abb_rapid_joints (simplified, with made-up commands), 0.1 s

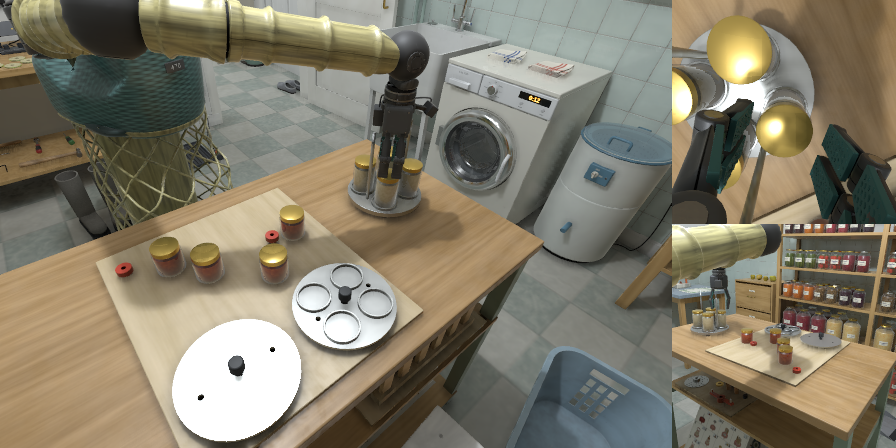R joints 103 15 72 73 107 80 -154, 876 46 137, 0 1 -100, 47 -88 -1, 62. Torso joints 631. Base. Camera 1171 -624 565, -41 64 -65, 82 57 3
MoveAbsJ [102.9,14.8,71.8,72.8,106.7,79.6,-153.7], v10, fine, tool0;
g_MoveTo 62.4;
Set_torso [631.2];
Set_base [0.0,0.0,0.0];

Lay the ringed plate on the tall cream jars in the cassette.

MoveAbsJ [105.7,15.5,72.8,71.8,108.5,83.0,-154.0], v400, fine, tool0;
g_MoveTo 38.4;
Set_base [0.1,0.0,0.0];
